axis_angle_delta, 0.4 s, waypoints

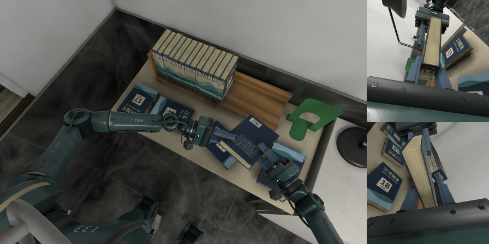R 524 -199 981, 45 89 -11, 33 -6 94, 37. L 509 -99 988, 24 -96 -15, -35 6 -93, 27. Base. Camera 263 -112 1695, 30 24 -92, 50 -87 -7

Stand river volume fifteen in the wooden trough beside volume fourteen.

right position: -1.0 -1.8 0.2; rotation: 0.89 -0.34 -0.29 0.2; gripper: 6.2
left position: 0.0 -0.1 0.3; rotation: -0.59 -0.80 0.07 0.8; gripper: 0.0
base: 0.0 0.0 0.0
